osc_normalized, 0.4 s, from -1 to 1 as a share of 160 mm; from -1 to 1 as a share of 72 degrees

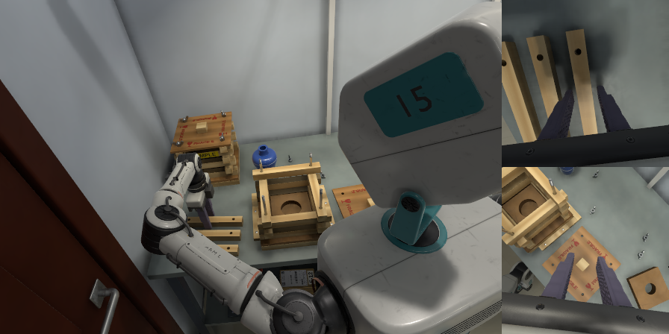R 378 -207 270, 36 13 -92, 34 -94 0, 40. L 580 309 24, -1 0 -100, 89 -46 -1, 42. Base. Camera -154 321 846, 73 -19 -66, -37 -92 -14

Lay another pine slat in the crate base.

[0.000, 0.000, 0.000, 0.000, 0.000, 0.000, 0.38, -0.005, 0.001, -0.001, -0.001, -0.007, -0.001, 1.00, 0.000, 0.000, 0.000]
